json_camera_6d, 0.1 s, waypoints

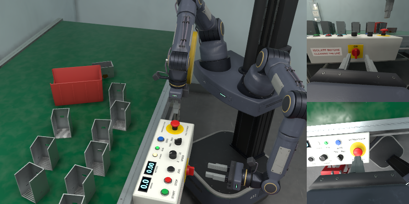R 93 33 1356, -1 83 56, 22 -55 81, 0. L 218 264 1277, -95 -15 27, 31 -47 83, 43. Camera 1659, 1 -82 -57
{"right": {"position": [0.093, 0.033, 1.356], "rotation": [-0.975, -0.133, 0.179, 0.223, -0.548, 0.806], "gripper": 0.000}, "left": {"position": [0.218, 0.264, 1.277], "rotation": [-0.003, -0.870, -0.493, 0.309, -0.469, 0.827], "gripper": 0.043}}

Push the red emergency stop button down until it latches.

{"right": {"position": [0.093, 0.033, 1.356], "rotation": [-0.976, -0.124, 0.179, 0.218, -0.551, 0.806], "gripper": 0.000}, "left": {"position": [0.213, 0.281, 1.287], "rotation": [0.010, -0.824, -0.566, 0.230, -0.549, 0.804], "gripper": 0.043}}
